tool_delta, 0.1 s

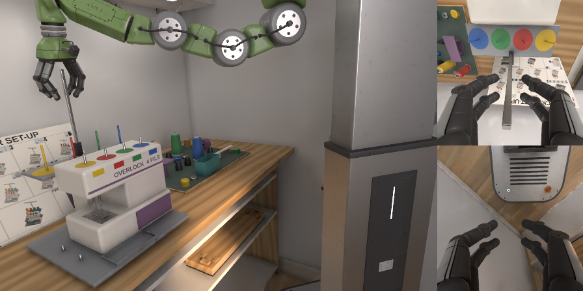R 465 586 1119, 0 100 0, -97 0 -22, 40, tips 18 -28 146, 18 28 147, -18 28 147, -18 -28 147. L -447 50 825, -13 98 12, -55 3 -84, 38, tips 18 27 146, 18 -27 147, -18 -27 146, -18 27 146. Base. Camera 1236, -2 27 96, 100 7 0

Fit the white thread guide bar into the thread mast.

R500500500500500500501i500500500m500500500r500500500 L498500486500500500501t500500500i500500500m500500500r500500500 B500500500
